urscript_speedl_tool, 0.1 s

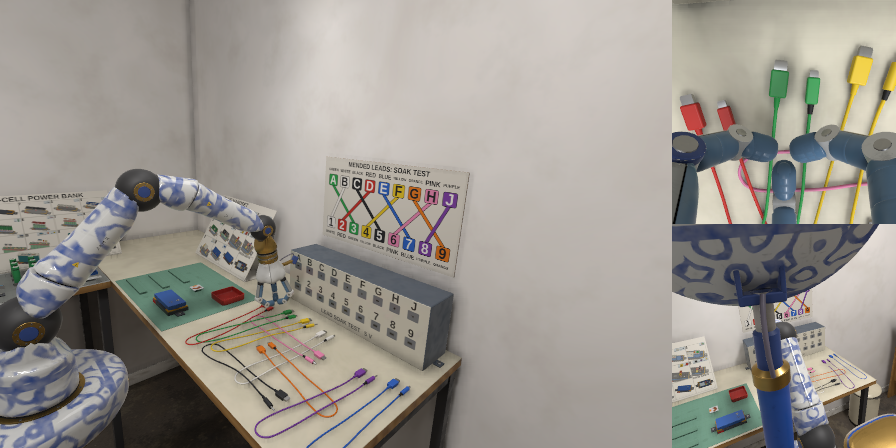R -157 509 996, 15 98 11, 21 8 -97, 11, tips 0 -14 133, 12 7 132, -12 7 133. Base. Camera 561, 1 24 97, 100 -6 0

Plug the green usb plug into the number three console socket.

speedl(in_tool([-0.003, -0.025, 0.038, -0.02, 0.04, 0.30]), a=5)
rq_move(235)
set_thumb([0.000, 0.000, 0.000])
set_index([0.000, 0.000, 0.000])
set_middle([0.000, 0.000, 0.000])
set_base([0.000, 0.000, 0.00])
